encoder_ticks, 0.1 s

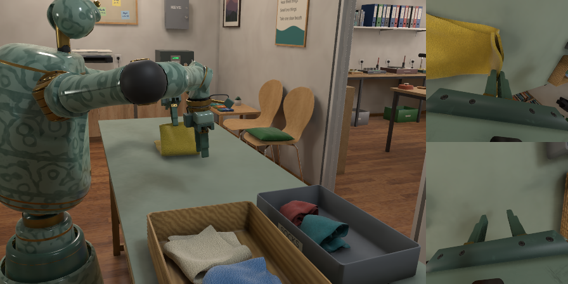R joints 126 59 -110 119 127 -98 88, 466 -265 142, 9 2 -100, -1 -100 -2, 43. L joints 86 51 -69 110 128 -93 82, 484 147 126, -1 -48 -88, -4 -88 48, 5. Torso joints 245. Base. Camera 148 -1268 469, 32 91 -28, 95 -32 2
3482,2717,795,3398,3493,938,3052,43,3026,2627,1268,3300,3502,985,2981,5,245,0,0,2048

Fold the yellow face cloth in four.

3482,2716,795,3398,3493,938,3052,43,2987,2671,1295,3291,3528,1011,2907,7,245,0,0,2048
